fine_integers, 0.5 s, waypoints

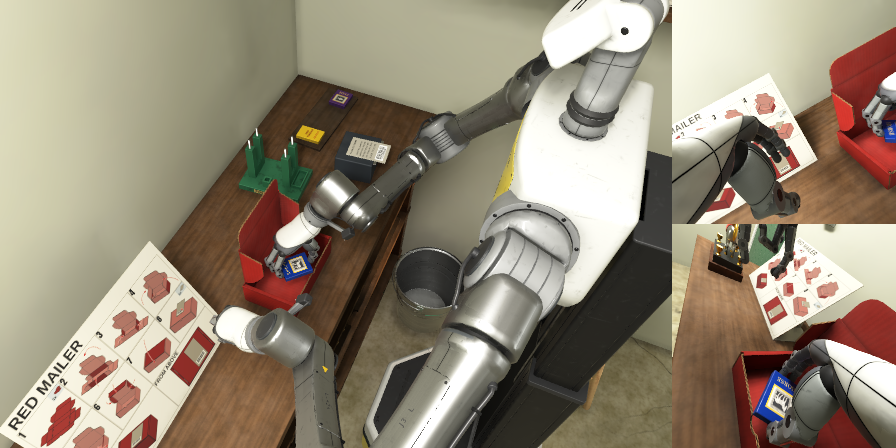R 513 57 907, -1 -2 -100, 70 72 -2, 64, tips 12 10 134, 26 90 135, 7 91 135, -11 47 60. L 504 299 993, 8 -18 -98, -100 3 -9, 51, tips 13 -17 134, 25 -85 136, 7 -84 135, -11 -43 72. Base. Camera 152 711 2014, 23 -57 -79, -92 -40 2
51282,5714,90696,11793,29114,-272,6389,1203,1048,13378,2584,9034,13545,659,9080,13546,-1078,4701,6026,50368,29880,99253,21262,-22015,2838,5128,1309,-1699,13374,2531,-8457,13568,669,-8437,13528,-1053,-4298,7157,0,0,0

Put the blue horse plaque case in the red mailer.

52858,6006,89621,11849,29052,-82,4919,1300,3233,13085,2482,7844,13424,679,7983,13312,-1076,4707,6027,50341,29849,99277,21219,-22124,2805,5048,1322,-1675,13376,2535,-8371,13491,652,-8336,13464,-1054,-4292,7157,-33,7,4
